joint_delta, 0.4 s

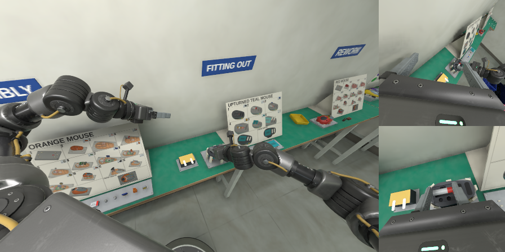R joints 63 19 -81 101 -36 -47 -86, 588 43 99, 59 50 -63, 64 -77 0, 49. L joints 72 76 -51 141 -59 -22 -43, 503 310 321, 77 -37 -52, -31 -93 21, 110. Torso joints 718. Base. Camera 129 29 642, 70 26 -66, 35 -94 0

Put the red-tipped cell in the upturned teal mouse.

R488500488492531497478490 B500500500
